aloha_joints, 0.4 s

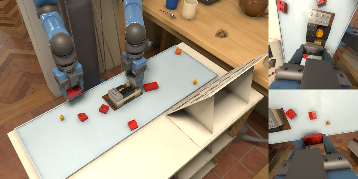R joints 15 -12 118 0 -106 -17, 347 -290 113, 0 -1 -100, 2 -100 1, 62. L joints -37 14 87 0 -101 -54, 435 -48 104, 0 0 -100, -100 0 0, 62. Torso joints 784. Base. Camera 974 -502 804, -51 44 -74, 63 78 3
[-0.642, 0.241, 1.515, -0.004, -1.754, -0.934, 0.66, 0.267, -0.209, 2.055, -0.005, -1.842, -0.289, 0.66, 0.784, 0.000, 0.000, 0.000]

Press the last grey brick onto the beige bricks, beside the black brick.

[-0.644, 0.238, 1.493, -0.004, -1.729, -0.933, 0.56, 0.267, -0.209, 2.055, -0.005, -1.843, -0.289, 0.56, 0.784, 0.000, 0.000, 0.000]
